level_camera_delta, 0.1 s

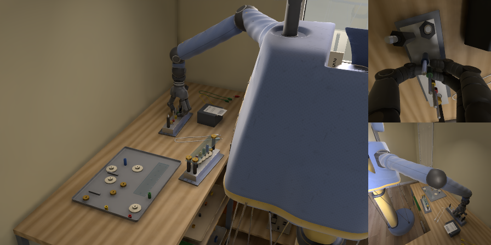R -23 1083 1955, 0 100 -6, 78 -4 -62, 4, tips 0 -16 159, 15 9 159, -15 13 160. Base. Camera 1127, 0 50 87, 100 -1 0

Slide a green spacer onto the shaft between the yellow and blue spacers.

R500501500500500500499i500500500m500500499 B500500500
